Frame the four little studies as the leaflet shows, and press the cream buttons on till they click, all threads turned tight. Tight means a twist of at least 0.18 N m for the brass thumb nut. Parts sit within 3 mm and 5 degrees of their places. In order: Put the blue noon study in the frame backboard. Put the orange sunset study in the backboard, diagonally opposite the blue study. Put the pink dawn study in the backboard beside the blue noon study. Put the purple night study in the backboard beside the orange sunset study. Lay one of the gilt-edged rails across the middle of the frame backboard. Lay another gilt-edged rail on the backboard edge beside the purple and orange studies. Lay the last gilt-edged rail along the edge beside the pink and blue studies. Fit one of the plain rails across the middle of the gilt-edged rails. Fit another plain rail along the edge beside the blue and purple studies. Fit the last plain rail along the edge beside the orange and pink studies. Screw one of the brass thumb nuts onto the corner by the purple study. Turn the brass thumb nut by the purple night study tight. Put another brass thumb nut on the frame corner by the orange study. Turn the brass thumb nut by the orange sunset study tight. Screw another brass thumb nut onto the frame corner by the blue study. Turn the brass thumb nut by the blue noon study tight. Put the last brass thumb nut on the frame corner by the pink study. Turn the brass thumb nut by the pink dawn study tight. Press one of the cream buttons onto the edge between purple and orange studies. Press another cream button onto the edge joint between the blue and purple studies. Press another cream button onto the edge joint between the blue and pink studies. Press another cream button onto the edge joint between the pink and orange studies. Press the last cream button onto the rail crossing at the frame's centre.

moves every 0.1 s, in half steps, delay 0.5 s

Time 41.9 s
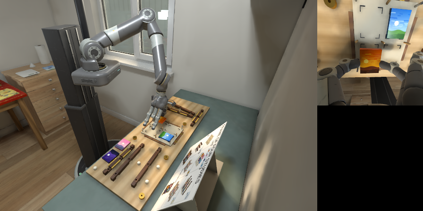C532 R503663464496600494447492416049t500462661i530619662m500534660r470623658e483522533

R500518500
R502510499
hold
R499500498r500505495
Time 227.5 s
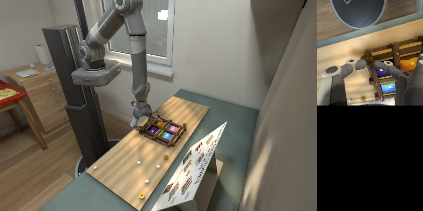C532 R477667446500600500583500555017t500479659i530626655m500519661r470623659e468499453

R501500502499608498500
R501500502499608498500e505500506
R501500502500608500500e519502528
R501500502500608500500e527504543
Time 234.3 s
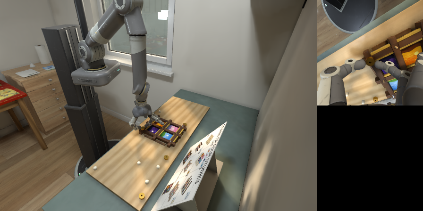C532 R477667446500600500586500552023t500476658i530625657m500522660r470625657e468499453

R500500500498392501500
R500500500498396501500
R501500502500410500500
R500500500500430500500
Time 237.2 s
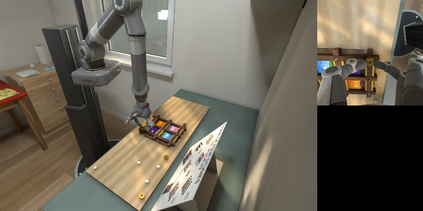C532 R477667446500600500417500555017t500479658i530615665m500519660r470623659e468499452

R500500500500528500500
R500500500500560500500
R500500500500584500500
R500500500500600500500
R500500500502608499500
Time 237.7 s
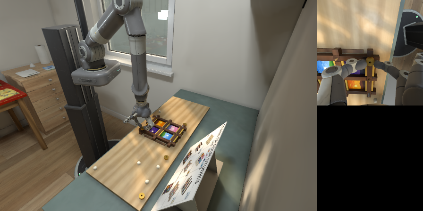C532 R477667446500600500417500555017t500479658i530624658m500519660r470625657e468499452

R500500500502608499500
R500500500500608500500
R500500500501608502500
R500500500502608499500
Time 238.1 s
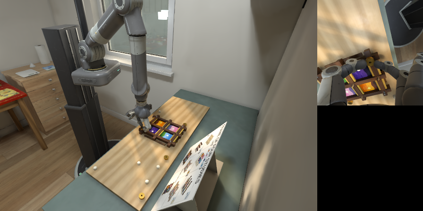C532 R477667446500600499453501589017t500479658i530624658m500519660r470625657e468499453

R498500501502608499500
R500500503500608500500
R500500503500606500500
R500500503500608500500
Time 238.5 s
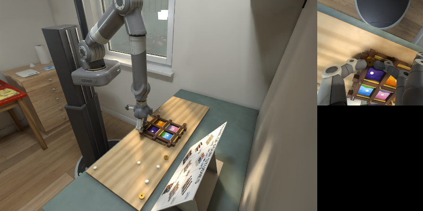C532 R477667446500600499535501594017t500479658i530624658m500519660r470625657e468499453

R501500502500608500500
R501500502500606500500
R501500502500606500500
R501500502499608498500
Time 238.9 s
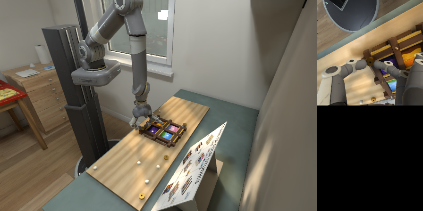C532 R477667446500600500593500537017t500479658i530624658m500519661r470625657e468500453

R501500502499608498500e503500503
R501500502500606500500e517502525
R501500502500606500500e526504544
R501500502499604498500
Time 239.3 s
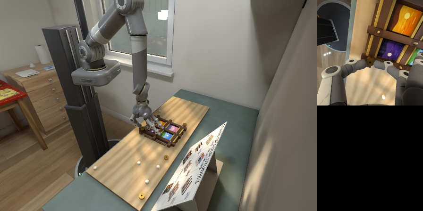C532 R477667446499600500590501456017t500479658i530624658m500519660r470625657e469500455

R501500502499600498500e520506535
R501500502500598500500
R501500502498598501500e515506529
R503500500500598500500
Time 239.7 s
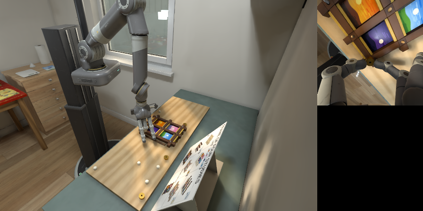C532 R477667446500600500527501404017t500479658i530624658m500519661r470625657e471500457

R503500500500598500500
R503500500500598500500e515506526
R503500500500596500500e524512545
R503500500500594500500
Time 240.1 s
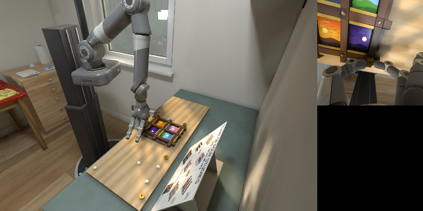C532 R477667446500600500452500412017t500479658i530624658m500519661r470625657e475501465

R503500500500592500500
R503500500500592500500e507506517
R503500500500594500500
R502500499500594500500
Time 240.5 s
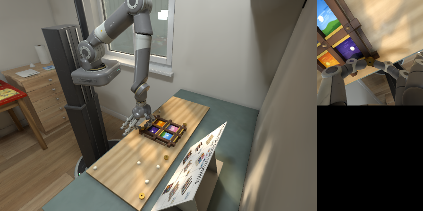C532 R477667446501600500405500469017t500479658i530624658m500519661r470625657e478502470

R502500499501586502500
R500500500501574502500
R500500500500552500500
R500500500500524500500
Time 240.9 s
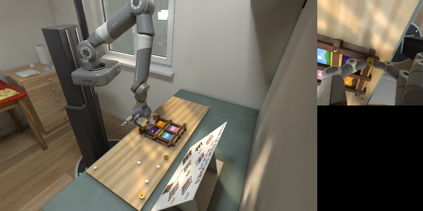C532 R477667446500600500408500540017t500479658i530624658m500519661r470625656e480504476

hold
hold
Rt500511493i500503497m500480488r500502498
Rt500504498i500501499m500493497r500501499
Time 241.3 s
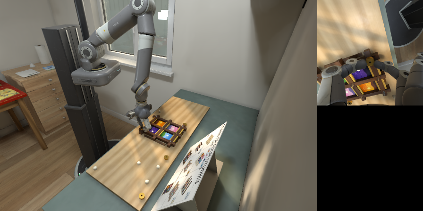C532 R477667446500600500448500586017t500479658i530624658m500519661r470625656e482504478

Rt500499500i500501500m500501500r500501500
Rt500498500m500502500
Rt500496500m500504500
Rm500503500r500499501
R500500500t500498500r500499501
Rr500500501
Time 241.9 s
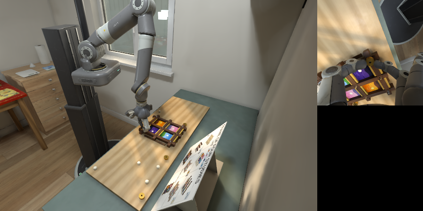C532 R477667446500600500453500588017t500479658i530624658m500519661r470625657e482504478

hold
hold
R500500500500494500500
R500500500500472500500m500499500
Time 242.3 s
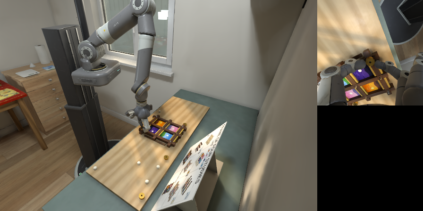C532 R477667446500600500453500588024t500476658i530624658m500522661r470625657e482505478

R500500500500446500500
R500500500500424500500e490492477
R500500500500412500500
R500500500500408500500
R500500500500404500500
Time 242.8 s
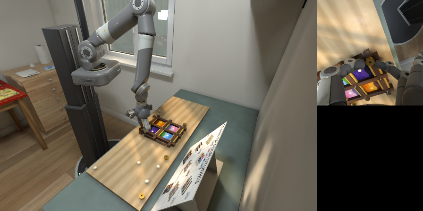C532 R477667446500600500449500586024t500475658i530624658m500523661r470625657e482505478

R500500500502404499500
R499500498500406500500
R500500500500406500500
R501498502500406500500
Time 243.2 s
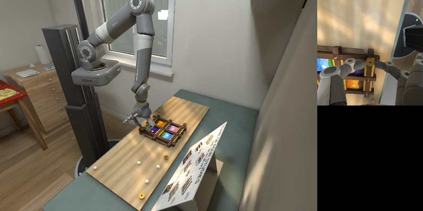C532 R477667446500600500410500543024t500475658i530624658m500522661r470625657e480503475

R500498500500406500500
R497500500500404500500
R498502501500404500500
R500500500500402500500e489496478
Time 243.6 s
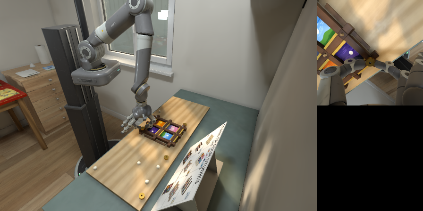C532 R477667446500600500404500471024t500475658i530624658m500522661r470625657e479503472

R500500500500400500500
R499500498500400500500
R500500500501398502500e485496474
R501500502501396502500e478494463
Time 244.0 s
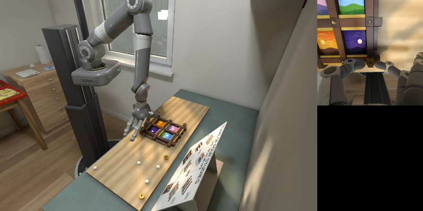C532 R477667446500600500448500415024t500475658i530624658m500522661r470625657e477502469

R499500498502396499500e473494454
R497500500502394499500
R498500501500392500500
R500500500500392500500
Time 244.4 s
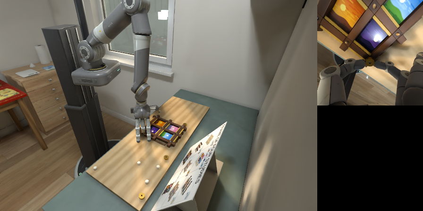C532 R477667446500600500522500402023t500475658i530624658m500522661r470625657e475501465

R500500500500392500500
R500500500500392500500
R500500500500394500500
R500500500500392500500
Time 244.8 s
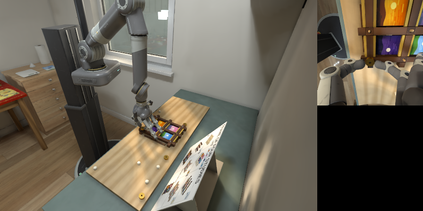C532 R477667446500600500586500450023t500475658i530624658m500522661r470625657e470500456

R500500500500392500500
R499500498500394500500
R500500500500394500500
R500500500500392500500
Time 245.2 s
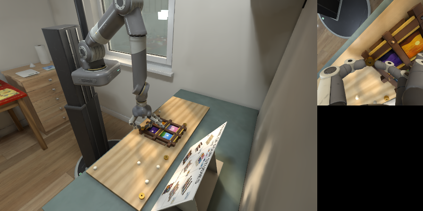C532 R477667446500600500595500530023t500475658i530624658m500522661r470625657e468500453

R500500500498392501500
R500500500498394501500
R500500500500394500500
R500500500500400500500
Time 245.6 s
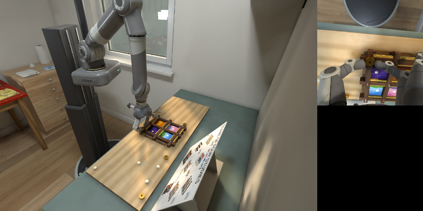C532 R477667446500600500541500591023t500475658i530624658m500522661r470625657e468500452

R500500500500416500500
R498500501500442500500
R500500500500472500500
hold
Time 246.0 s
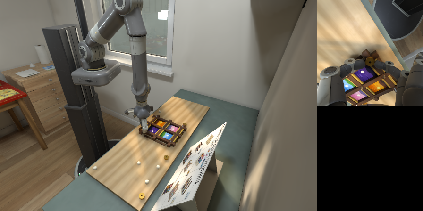C532 R477667446500600500460500592023t500475658i530624658m500522661r470625657e468500453

hold
Rt500503500m500497500
Rt500505500m500494500
Rt500505500
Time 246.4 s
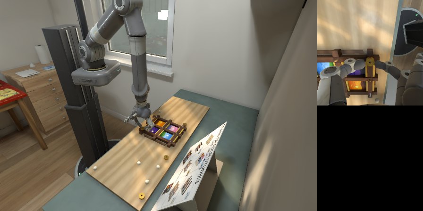C532 R477667446500600500417500556023t500475658i530624658m500522661r470625657e468500452

Rt500504500m500500499
R500500500t500501499m500495498
Rt500501498i500499501m500493496r500496503
Rt500502498i500497502m500492497r500495504
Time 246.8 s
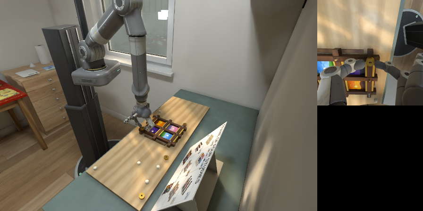C532 R477667446500600500417500556021t500476658i530624658m500521661r470625657e468500452

Rt500504498i500496503m500492497r500494505
Ri500497503m500491496r500494505
Rt500505497i500493505r500494505
Rm500490495r500495504
Rt500506497m500489495r500496503
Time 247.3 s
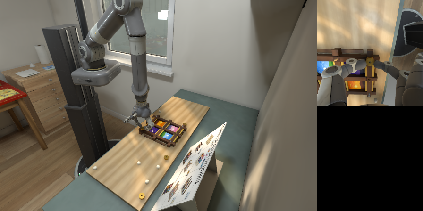C532 R477667446500600500417500556018t500478658i530623658m500519660r470622659e468500452

Ri500496503
Rt500507496m500488494r500498501
Ri500497502m500487494r500498501
Rt500508496i500504497r500505496
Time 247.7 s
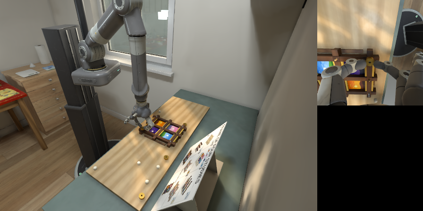C532 R477667446500600500417500556018t500478658i530616664m500519660r470615665e468500452

Ri500513489r500513489
Ri500513490r500513490
Rm500486493
Ri500504497r500504497
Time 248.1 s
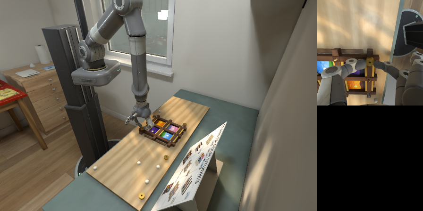C532 R477667446500600500417500556018t500478658i530612667m500519660r470612667e468500452

Ri500502498
hold
hold
hold
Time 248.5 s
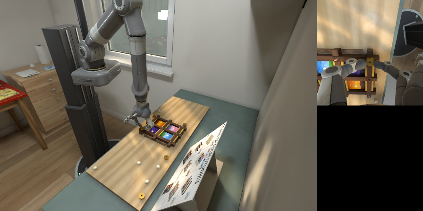C532 R477667446500600500417500556018t500478658i530623658m500519661r470624657e468500452

hold
R502500499500528500500
R502500499500558500500
R500500500500582500500
R500500500500600500500
R500502500500608500500
R500502500500610500500
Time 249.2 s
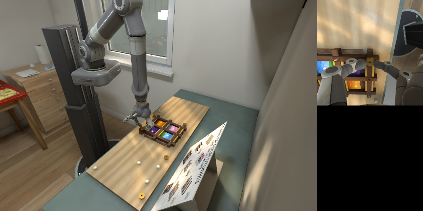C532 R477667446500600500417500556018t500478658i530626655m500519661r470626656e468500452

R500502500500610500500
R500502500500608500500
R500502500500606500500
R498502501500608500500
